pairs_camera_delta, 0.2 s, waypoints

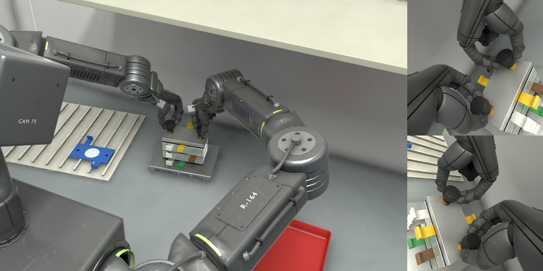R -7 -17 1075, -4 80 60, -38 -57 73, 21, tips 14 22 104, 19 55 105, 5 56 105, -8 33 50, -18 33 46. L -88 -32 1087, -5 79 61, -64 45 -62, 20, tips 10 -23 104, 20 -56 105, 6 -55 105, -8 -34 51, -17 -33 46. Base. Camera 1575, 4 -78 -62

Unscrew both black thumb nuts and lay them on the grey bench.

R: position x=+1 y=-1 z=+0 rotation rx=+1.9 ry=-24.8 rz=-18.6 grip=-15 thumb thumb_x=+0 thumb_y=+16 thumb_z=-5 index index_x=-1 index_y=-6 index_z=-2 middle middle_x=+0 middle_y=-7 middle_z=-3 ring ring_x=+0 ring_y=+0 ring_z=-2 little little_x=+0 little_y=+0 little_z=-2 | L: position x=+2 y=-1 z=+0 rotation rx=+1.8 ry=-24.5 rz=-19.4 grip=-15 thumb thumb_x=+7 thumb_y=-18 thumb_z=-5 index index_x=-1 index_y=+8 index_z=-2 middle middle_x=+0 middle_y=+9 middle_z=-4 ring ring_x=+0 ring_y=+0 ring_z=-1 little little_x=+0 little_y=+0 little_z=-2 | base forward=+0 left=+0 turn_left=+0.0
